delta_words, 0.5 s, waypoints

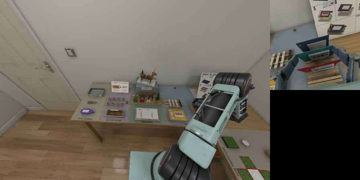R 626 669 490, 4 64 77, 100 0 -5, 119. Base. Camera 780, 0 71 71, 100 0 0

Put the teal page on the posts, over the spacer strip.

R left 39 up 86 near 5 tipnear 13 tipleft 1 close 8 B500500500
